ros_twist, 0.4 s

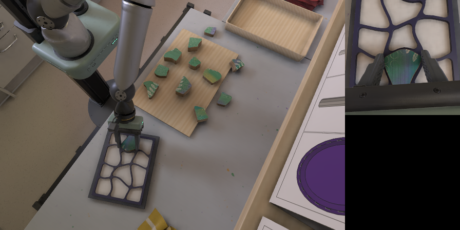R 447 -213 39, 27 -55 -79, -90 -43 0, 57. Camera 673 -229 758, -20 26 -94, 85 53 -3

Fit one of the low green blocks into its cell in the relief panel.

twist: {linear: {x: 0.001, y: 0.000, z: -0.001}, angular: {x: -0.01, y: 0.00, z: 0.00}}
gripper: {position: 0.070}
